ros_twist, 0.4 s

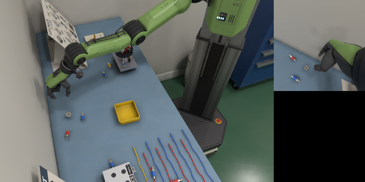R 668 -539 159, 0 0 -100, 65 -76 0, 24, tips 15 20 124, 16 74 125, 6 44 74, -10 40 66. Base. Camera 1115 22 927, -60 -27 -76, -42 91 1

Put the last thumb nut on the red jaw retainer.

twist: {linear: {x: 0.000, y: -0.001, z: -0.094}, angular: {x: 0.00, y: 0.00, z: 0.00}}
gripper: {position: 0.024}
thumb: {thumb_x: 0.000, thumb_y: 0.000, thumb_z: 0.000}
index: {index_x: 0.000, index_y: 0.000, index_z: 0.000}
middle: {middle_x: 0.000, middle_y: 0.000, middle_z: 0.000}
ring: {ring_x: 0.000, ring_y: 0.000, ring_z: 0.000}
cmd_vel: {linear: {x: 0.000, y: 0.000}, angular: {z: 0.000}}
